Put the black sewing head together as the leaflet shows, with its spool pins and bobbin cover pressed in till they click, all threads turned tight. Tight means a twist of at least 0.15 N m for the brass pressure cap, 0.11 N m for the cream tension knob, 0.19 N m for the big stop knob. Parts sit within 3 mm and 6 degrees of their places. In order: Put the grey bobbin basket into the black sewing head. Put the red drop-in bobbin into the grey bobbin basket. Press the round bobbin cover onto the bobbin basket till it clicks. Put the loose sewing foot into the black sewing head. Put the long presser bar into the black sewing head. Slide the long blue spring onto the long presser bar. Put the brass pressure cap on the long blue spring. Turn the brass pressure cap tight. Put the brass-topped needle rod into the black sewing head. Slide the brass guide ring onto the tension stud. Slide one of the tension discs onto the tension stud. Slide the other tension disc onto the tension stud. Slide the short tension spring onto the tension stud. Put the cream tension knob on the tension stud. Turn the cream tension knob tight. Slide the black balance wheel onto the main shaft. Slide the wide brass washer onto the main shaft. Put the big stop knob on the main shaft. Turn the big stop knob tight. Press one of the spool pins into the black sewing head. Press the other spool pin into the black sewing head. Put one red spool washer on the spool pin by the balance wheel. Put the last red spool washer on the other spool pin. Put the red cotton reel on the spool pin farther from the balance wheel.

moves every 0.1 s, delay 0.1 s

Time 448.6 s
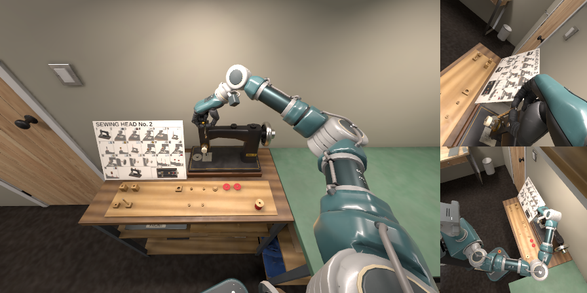C544 R490586370490600499401490503000t517536606i519553608m506544567r490541560l479540555e579562319 E479544

R553487517
R553487517500502499500e517493489
R552489516500502499500e515492490
R552491516501502499500e512493492
R549495515501502499500e508496495
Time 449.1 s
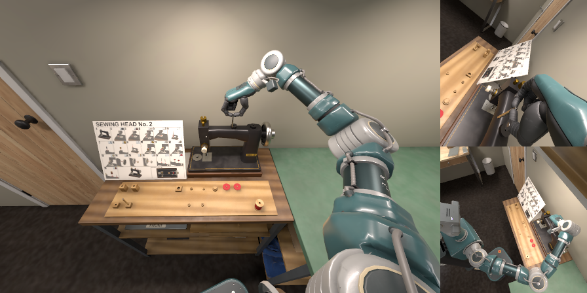C544 R518580379491600500401491506000t517536606i519553608m506544567r490541560l479540555e587559314 E479544

R546499514e506496496
R536506511500501500500t501503500r500501499
R524511507500501500500
R511510502500501499500
hold
